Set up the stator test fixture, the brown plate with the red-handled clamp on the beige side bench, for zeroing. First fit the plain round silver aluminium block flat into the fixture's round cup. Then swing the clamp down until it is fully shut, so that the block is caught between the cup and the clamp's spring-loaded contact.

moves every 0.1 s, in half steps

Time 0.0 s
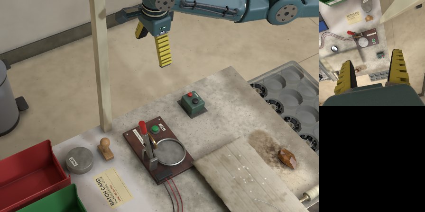C551 R507719472500600500447500585092e580675473

hold
B500497505
B500490516
B500481532
B500472546
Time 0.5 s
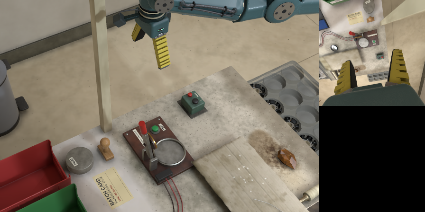C551 R504719470500600500442500581092e578675475

B499465558
B497460565
B495458569
B493459569
B491463564
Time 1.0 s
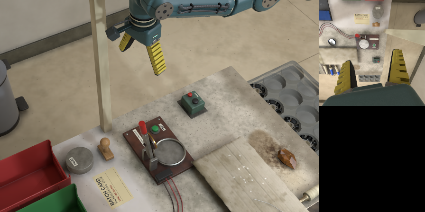C551 R500719462500600500423500564092e570675485

B490468555
B492475544
B495485530
B498496513
hold
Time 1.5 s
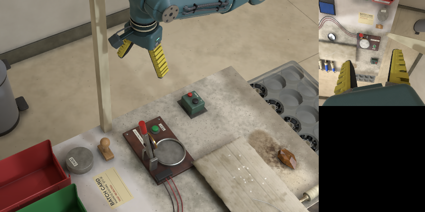C551 R500719459500600500416500555092e566675491

hold
hold
hold
R485504495498500501500
R468510489495500503500
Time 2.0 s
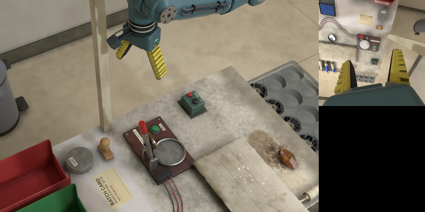C551 R498719458499600499416500555092e566675490

R442518482491502505500
R421524476489502509500
R407526471486502511500
R404528470486502511500
R402526471486502511500
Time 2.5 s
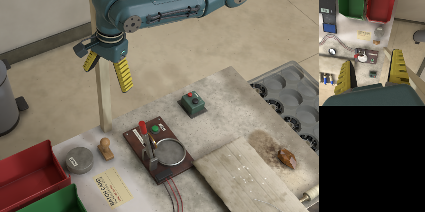C551 R478726452493599489417500556092e552673485

R405526472484502512500
R404528474484502512500
R411526477487502513500
R429516485488502512500
R455512492491500508500
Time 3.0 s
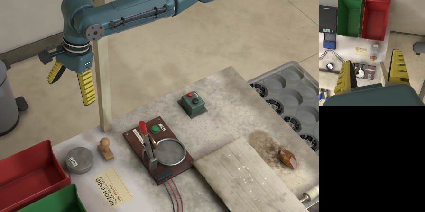C551 R455732445484596477418500557092e535666480

R477506498
hold
hold
R500502500
hold
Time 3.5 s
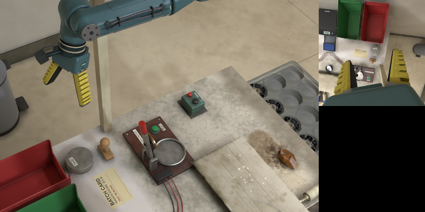C551 R452733445483595475418500557092e533665480

hold
R500504500
R500512500e500512500
R500522500e500524500
R500530500e500532500
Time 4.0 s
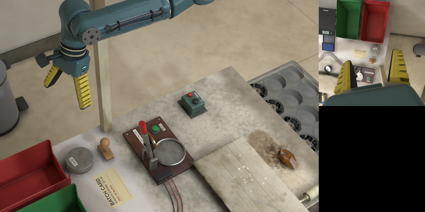C551 R452737445483595475418500557092e533668480

R500536500e500536500
R500544500e500540500
R500552500e500544500
R500550500e500546500
R500542500e500544500
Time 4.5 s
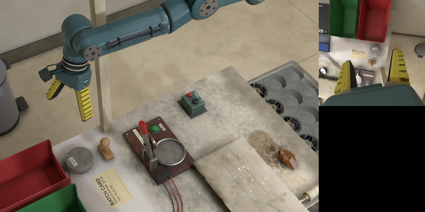C551 R452748445483595475418500557092e533679480

R500540500e500540500
R500538500e500538500
R500536500e500536500
R499534498e500536500
R500538500e500538500
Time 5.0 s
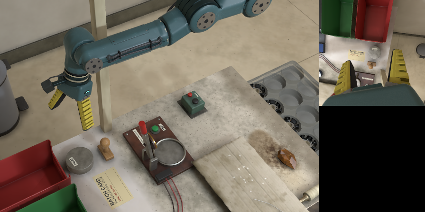C551 R452760445483595475418500557092e533690480

R500536500e500538500
R500538500e500538500
R500536500e500538500
R500536500e500536500
R498536501e500536500
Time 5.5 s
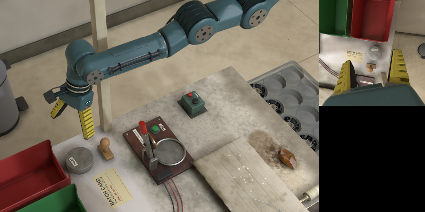C551 R452770445483595475418500557092e533700480

R500538500e500538500
R500538500e500538500
R500538500e500538500
R500536500e500536500
R500536500e500534500
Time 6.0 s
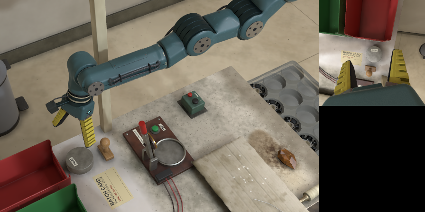C551 R452779445483595475418500557092e533710480

R500534500e500534500
R500534500e500534500
R500532500e500534500
R500532500e500534500
R500532500e500534500
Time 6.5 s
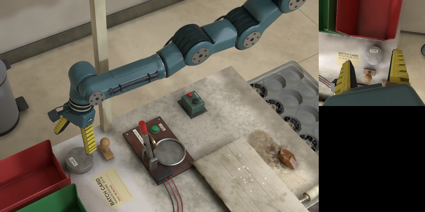C551 R452789445483595475418500557092e533719480

R500534500e500534500
R500534500e500532500
R500530500e500530500
R500530500e500530500
R500530500e500530500
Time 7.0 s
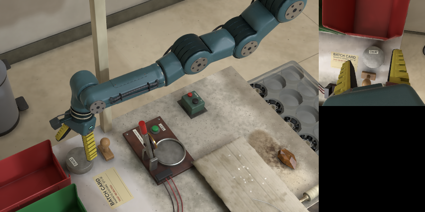C551 R452798445483595475418500557092e533728480

R500530500e500530500
R500524500e500530500
R500518500e500528500
R500510500e500518500
hold
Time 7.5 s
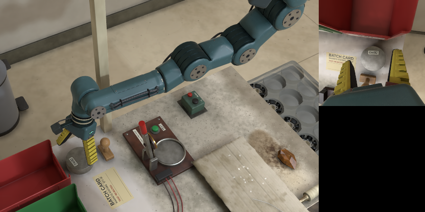C551 R452803445483595475418500557092e533735480

hold
hold
hold
R500514500
R499526498
R501542497
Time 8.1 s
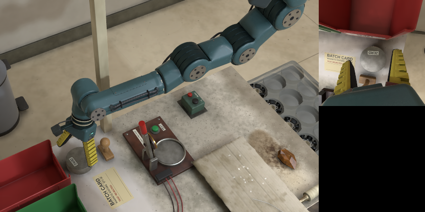C551 R452805445483595475418500557092e533736479

R501550497
R502548499
R500534500500502500460
R497516499500502500460
R499506498500500500460
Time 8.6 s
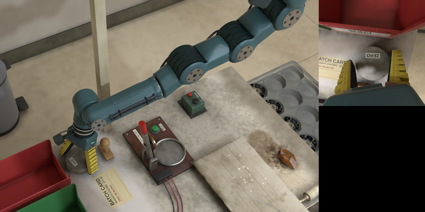C551 R452816445483596476418500558084e531737478

R500502500498500501460e508524505
R500502500498500501490e509524506
R500500500500500500490
R498500501502500499490
hold
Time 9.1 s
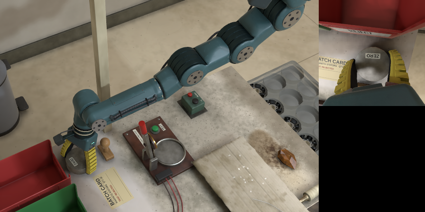C551 R452816445483595476418500558079e531739478

R500500500
hold
hold
R500492500
R500482500
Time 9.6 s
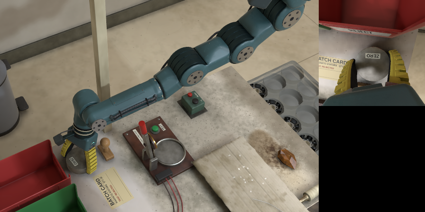C551 R452816445483596476418500558079e531740479

R497464499e512510509
R499448498
R506432499
R513422499501500502500
R522420501503498501500
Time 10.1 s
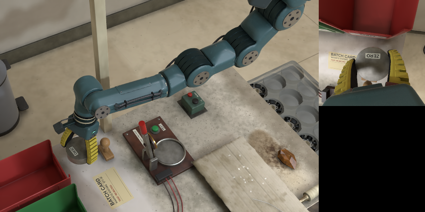C551 R454801445482595476418499558079e536742480

R536424506
R550432512503496501500
R562444521
R567456529502496499500
R569462535
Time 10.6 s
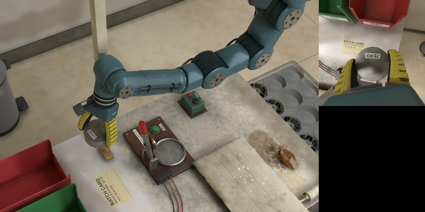C551 R470784450482596477417497555079e548748485

R570470541
R569476544500498500500
R571482546
R572488545499502498500
R573496542498506497500
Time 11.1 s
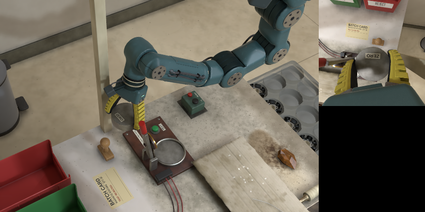C551 R487779461481595476417497555079e563757494

R575502538498510497500e566520535
R579510529501514497500
R580520519501516497500
R577532502498520497500
R572538486498522497500
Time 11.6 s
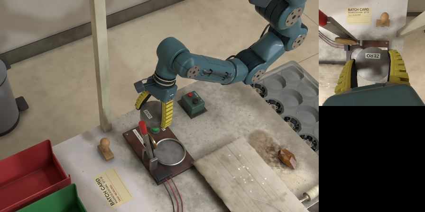C551 R510784467479595478427499568079e582763503

R565546472501522497500
R554550462500522500500
R538556458499522498500
R523558458499522498500
R511552465498518501500
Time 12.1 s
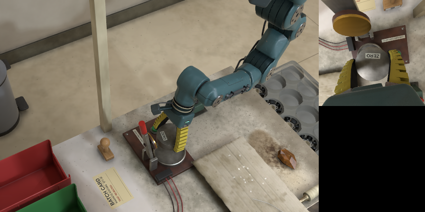C551 R521799456476596483443500582079e592768509

R505544478498512501500
R501532490500508500500
R500518496
R499506498
hold
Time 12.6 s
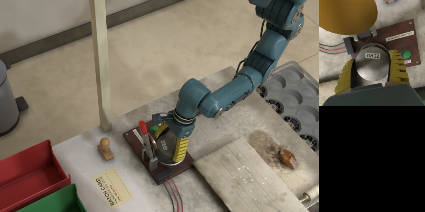C551 R522806454474595484447500585079e592770509

hold
hold
R500500500
R499504498
R499510498
R497514499
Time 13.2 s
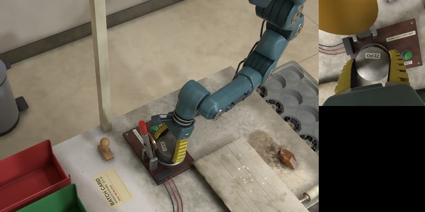C551 R521808454474595484447500585079e592770509

R498516501
R500514500
R500510500
R500510500500500500510
hold
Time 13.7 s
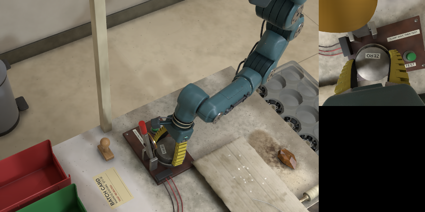C551 R521811454474595484447500585085e593771510

R500504500
hold
hold
hold
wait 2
R500488500e498508497
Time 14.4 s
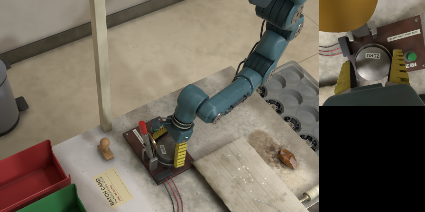C551 R521812454474595484447500585092e593771510

R500470500
R499446498498500501500
R495424496497500502460
R488410491498500504460
R480402487497500507460
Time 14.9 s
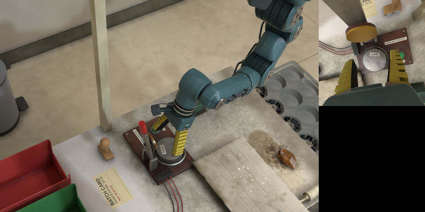C551 R520796453472594482447500585083e590769506

R476402484497500507461
R474404485497500507500
R467404481495500508500
R462410476495500508500
R451430469496500505500
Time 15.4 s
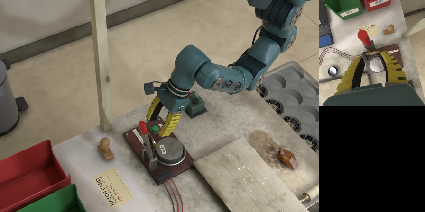C551 R511767447466591478447500585045e580762495

R443454465498500504500
R453474470
R470490481
R486498492
hold
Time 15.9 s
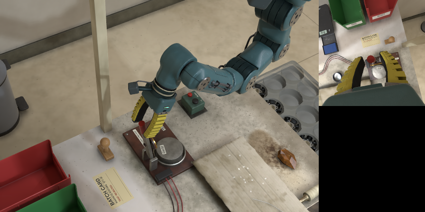C551 R502762442465591478446500584045e572755487

hold
hold
R500500500500500500460
R500500500500500500460e509488511
R500500500500500500460e509488511
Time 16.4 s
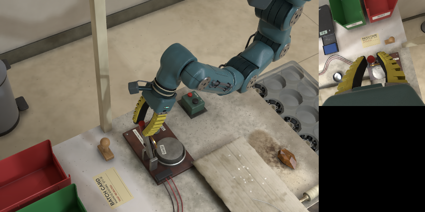C551 R502762442465591477446500584030e572755487

Re505494504
hold
hold
R502502499
R508502505
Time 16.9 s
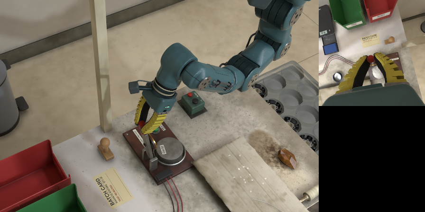C551 R502762442464591477447500585013e573754488

R518500510
R534500521
R549500531
R564508538
R571514543502500496500
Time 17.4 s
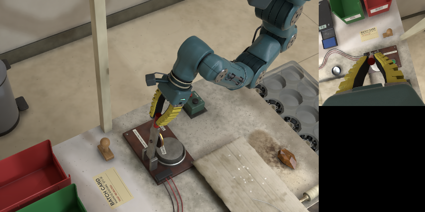C551 R514762450464590477447500585011e580758494

R572524545
R571532543502500496500
R567542541
R564548538502500496500
R557558535
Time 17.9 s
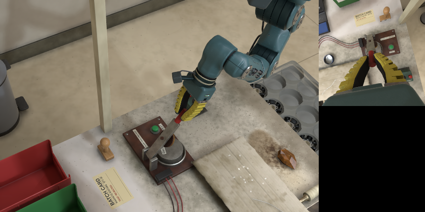C551 R530771460465591478447500585010e594765511

R552564531502498496500
R546572528
R541576524502500496500
R533578519
R523576514502500496500
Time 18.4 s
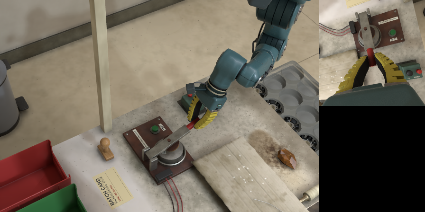C551 R542790467466592478446500584014e605767532

R514566508
R508552505502500496500
R504534502
R502518499
R502508499
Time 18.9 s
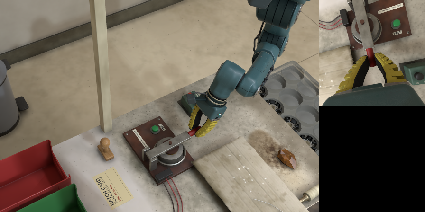C551 R544802469468592479446500584014e607767538

R500506500
R500506500
R500506500
R500506500
R500506500
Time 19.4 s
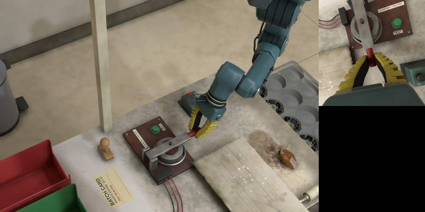C551 R544804469468592479446500584014e607768538

R500506500
R500506500
R500506500
R502508499
hold
